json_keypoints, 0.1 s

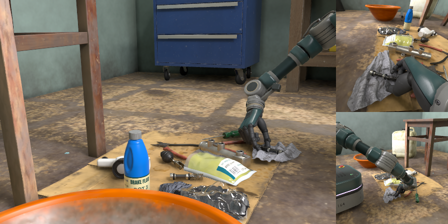R 427 -243 20, -42 34 -84, 64 77 0, 17, tips 16 25 123, 16 71 124, 6 44 72, -10 40 63, -21 39 57. Camera 494 936 424, 21 -95 -24, -98 -21 -2
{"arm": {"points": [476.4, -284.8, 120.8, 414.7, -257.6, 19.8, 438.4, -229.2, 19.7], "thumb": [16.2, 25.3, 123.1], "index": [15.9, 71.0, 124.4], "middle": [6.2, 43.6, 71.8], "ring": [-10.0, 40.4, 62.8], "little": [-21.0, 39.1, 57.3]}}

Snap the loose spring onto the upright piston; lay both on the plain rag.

{"arm": {"points": [476.4, -285.0, 121.1, 409.8, -263.8, 20.1, 443.6, -223.2, 20.1], "thumb": [15.0, 13.6, 124.1], "index": [14.7, 80.1, 125.2], "middle": [6.1, 43.6, 74.0], "ring": [-10.0, 40.4, 64.8], "little": [-21.1, 39.1, 59.5]}}
